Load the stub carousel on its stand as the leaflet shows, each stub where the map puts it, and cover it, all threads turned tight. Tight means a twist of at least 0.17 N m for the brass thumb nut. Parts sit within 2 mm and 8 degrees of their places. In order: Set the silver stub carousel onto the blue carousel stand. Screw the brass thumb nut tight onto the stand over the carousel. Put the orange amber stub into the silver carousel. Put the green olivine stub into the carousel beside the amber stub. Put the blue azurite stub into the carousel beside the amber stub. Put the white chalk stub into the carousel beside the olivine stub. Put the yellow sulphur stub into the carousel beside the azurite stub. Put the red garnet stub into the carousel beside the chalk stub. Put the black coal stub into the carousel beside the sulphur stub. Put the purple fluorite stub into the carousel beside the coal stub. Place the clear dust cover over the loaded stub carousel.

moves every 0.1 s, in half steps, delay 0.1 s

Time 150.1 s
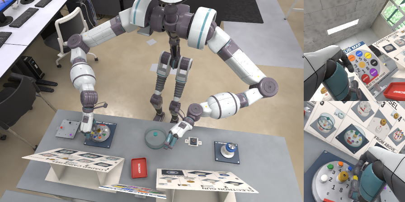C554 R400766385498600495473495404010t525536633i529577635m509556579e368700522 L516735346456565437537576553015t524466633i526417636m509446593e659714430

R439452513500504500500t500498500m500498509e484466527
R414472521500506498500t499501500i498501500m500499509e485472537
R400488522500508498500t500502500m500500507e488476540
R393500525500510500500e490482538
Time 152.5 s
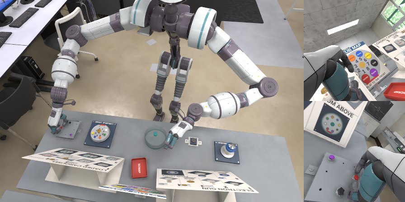C554 R345773397497600494458494409011t525536633i526581635m508554593e364694536 L516735347456564437537576553015t524466633i526417636m509446593e659714430

Rt500500501i500499500
R498506500t500504501i501495500
hold
Ri501495501
Ri500496501
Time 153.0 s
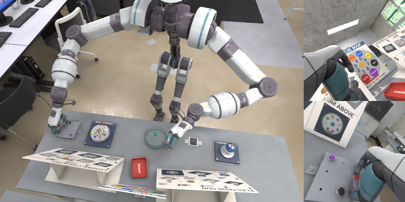C554 R345773397498600494458494409006t524539633i527577635m508554593e364694536 L516735347456565437537576553015t524466633i526417636m509446593e659714430

Ri500495500
Rt500497500i500499500
Rt501503498i501496498m500500498
Rt501508496i502492495m501499496
Rt501513495i502489494
R500502502t501511496m500500496
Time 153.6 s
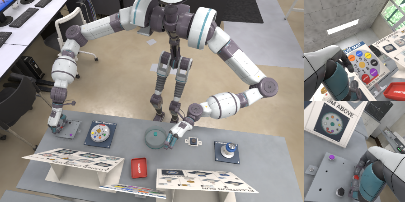C554 R345774397497600494458494409003t524540632i527573634m508554591e364694536 L516735346456565437537576553015t524466633i526417636m509446593e659714430

R500486500t501512496i501488495m500500496
R502468500i502487494m500500496
R512438500498506500500t502513495m500500496
R531424501500512500500
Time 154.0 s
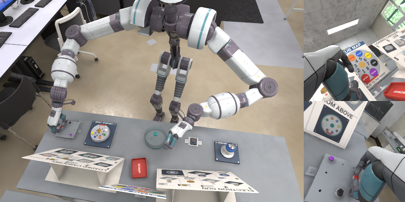C554 R345771397497600494458494409002t524541633i527573635m509553586e364693537 L516735346457565437537576553015t524466633i526417636m509446593e659714430

R561442501500520500500m500500496
R587474499502530500500e502502488
R603496498502536500500m500501497e506514475
R605498496502536502500e509522464
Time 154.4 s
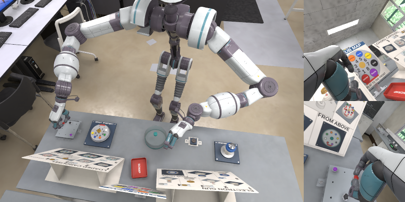C554 R357759398497600494446493416002t524541633i527573635m509554581e364691538 L516735347456564437537576553015t524466633i526417636m509446593e659714430

R605504498502536500500e511530454
R605502500502536500500t501513494m500501498e516534445
R605500500502536500500e520536436
R605500498502536502500e525536427
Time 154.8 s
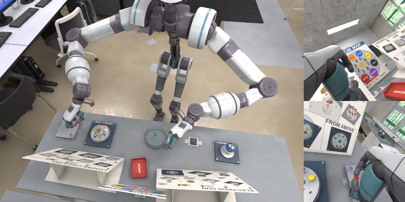C554 R378759398496600495426494433003t524541633i527573635m509555579e366697529 L516736346457565437537576553015t524466633i526417636m509446593e659714430

R607504498502536502500e530540420
R607502498502536500500e535542416
R605504500504536499500e541544413
R599506501504534499500e545544414
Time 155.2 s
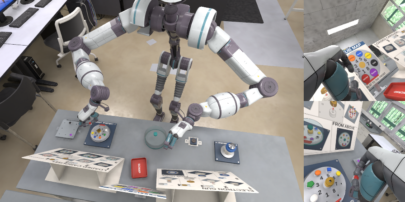C554 R400759398495600496411494455003t524541633i527573635m509555578e372704515 L516735346457565437537576553015t524466633i526417636m509446593e659714430

R581514500504526501500e542538433
R555526500502518502500e533532454
R526520500
R508512501
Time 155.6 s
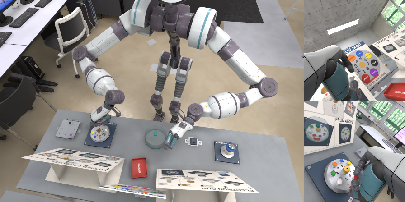C554 R416761398495600498404494473003t524541633i527573635m509555578e380712501 L516735346457564437537576553015t524466633i526417636m509446593e659714430

R500500500502500500500
hold
hold
R500506498
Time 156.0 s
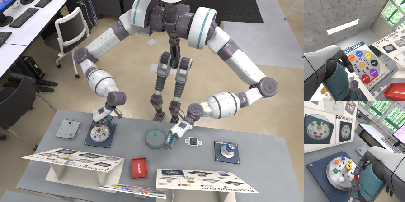C554 R417763398495600499404494474003t524541633i527573635m509555578e380713500 L516735347457565437537576553015t524466633i526417636m509446593e659714430

R500510498
R498514498
R498512500
R500512500
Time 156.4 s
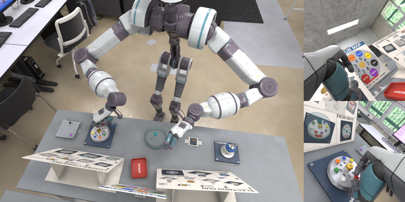C554 R417764397495600499404495474003t524541633i527573635m509555578e381714500 L516735346457565437537576553015t524466633i526417636m509446593e659714430

R500512500
R500512500
R500512500
R500512500
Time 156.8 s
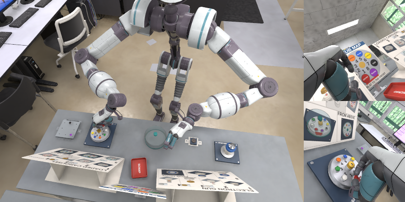C554 R417767397495600499404495474003t524541633i527573635m509555578e381715501 L516735346456565437537576553015t524466633i526417636m509446593e659714430

R500512500
R502512500
R502508500
hold
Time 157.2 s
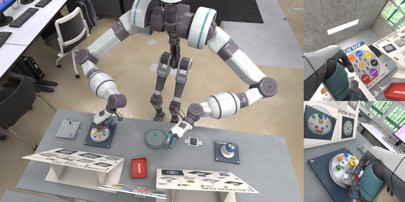C554 R417769397495600499404495474003t524541633i527573635m509555578e382716501 L516735346457565437537576553015t524466633i526417636m509446593e659714430

hold
Rt501507497i501492496
R502502500500498500500t500501500i500499500
R502502500500496500500t500499500i500501500
R502502502500496500500
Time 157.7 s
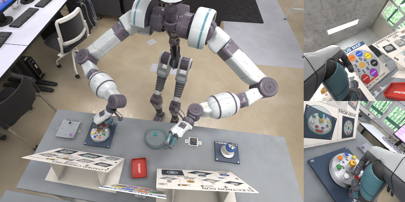C554 R417770397495600499404495473003t524541633i527573635m509555578e381716501 L516735346457565437537576553015t524466633i526417636m509446593e659714430

R500502500t500498500i500501500
R500498500500496500500i500501500
R500482500t500495500i499505500
R496466501t501494500i499507499m500499506e490480500
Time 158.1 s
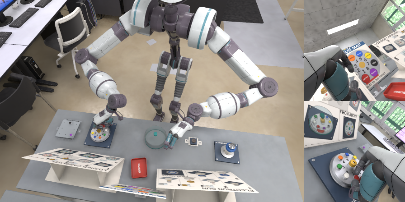C554 R417769397495600499405495471006t523539633i527575635m509555578e381716502 L516735346456565437537576553015t524466633i526417636m509446593e659714430

R472454502500490500500t500497501i499506500m500499507
R445456509500480500500i500502500m500500507
R419472515500470500500t500501500m500500508
R407488516500466498500m500500507e453452588
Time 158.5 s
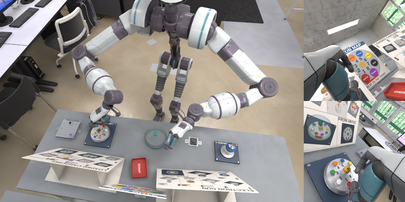C554 R412761398494600498407494464013t524535634i526582635m509554585e376710506 L516735346456565437537576553015t524466633i526417636m509446593e659714430

R401498515500464498500m500500506e458450592
R403500515498464500500e464454593
R403502517498464500500e471456589
R403502517500464498500
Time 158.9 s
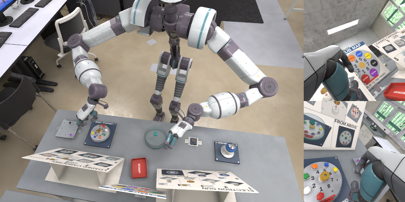C554 R392760401495600497419494441012t524535633i526581635m509554593e368700524 L516735346456564437537576553015t524466633i526417636m509446593e659714430

R401498515498462498500
R401502517498462498500
R401504517498464500500
R407508514498466500500
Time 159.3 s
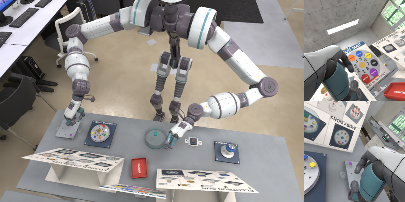C554 R372760404496600496438494422012t524535633i526581635m509554593e364692539 L516735346456565437537576553015t524466633i526417636m509446593e659714430

R431524511498474498500
R459538508498484498500e498494514
R483532505
hold
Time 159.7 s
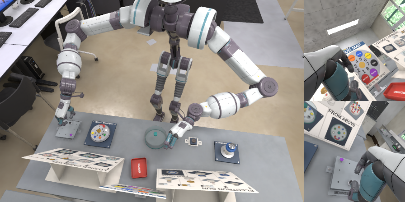C554 R358764406497600495454494411012t524535633i526581635m509554593e363689546 L516735347456565437537576553015t524466633i526417636m509446593e659714430

hold
R500500500
R500504500
R500516500
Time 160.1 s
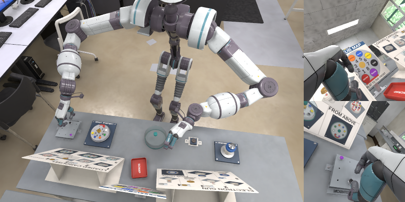C554 R357766406497600494454493411012t524535633i526581635m509554593e363689546 L516735346456565437537576553015t524466633i526417636m509446593e659714430

R500530500
R500536500
R498532500
R500524500
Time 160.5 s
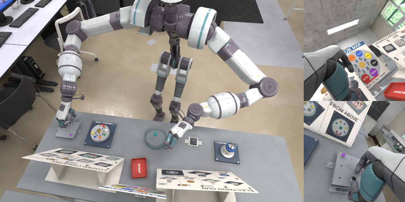C554 R357771406497600494454494411012t524535633i526581635m509554593e364691545 L516735346457565437537576553015t524466633i526417636m509446593e659714430

R502514500
R502506500
Rt501500501
Ri500498500
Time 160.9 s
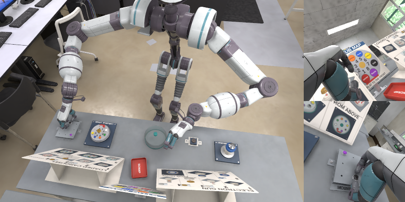C554 R357773406497600494454493411012t523536632i526581635m509554593e364692545 L516735347456565437537576553015t524466633i526417636m509446593e659714430

Rt501504501i500495500
hold
Ri501495501
Ri501495500
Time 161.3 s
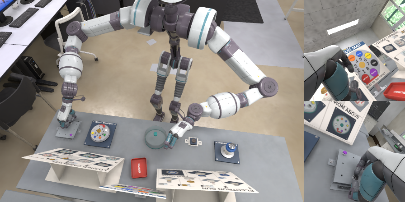C554 R357773407497600494454493411007t524538633i526577635m509554593e364692545 L516735347456565437537576553015t524466633i526417636m509446593e659714430

R500508498i500500501
Rt500499501i499501500
Rt501502499i501496498m500500498
Rt501507497i501490496m500499496
